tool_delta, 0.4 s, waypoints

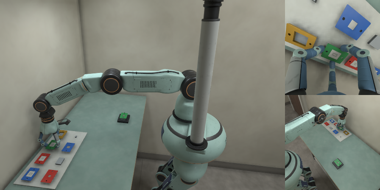R -447 708 748, 0 100 0, -11 0 -99, 50, tips 0 -32 146, 29 16 146, -29 16 146. Base. Camera 739, 2 46 89, 100 -5 0

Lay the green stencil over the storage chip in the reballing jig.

R518478440500500501485t500502499i494497499m506497499 B500500500
